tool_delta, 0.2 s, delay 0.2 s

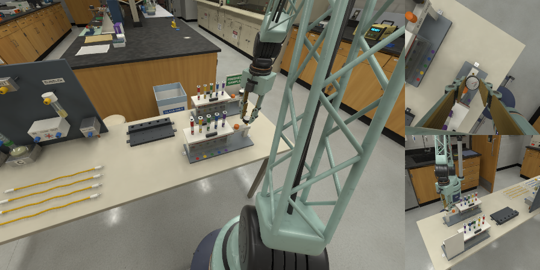R 239 510 641, 0 100 0, 68 0 -74, 42. Base. Camera 682, 0 71 70, 100 0 0

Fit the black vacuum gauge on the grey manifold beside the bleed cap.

R516500507500500500491 B500500500
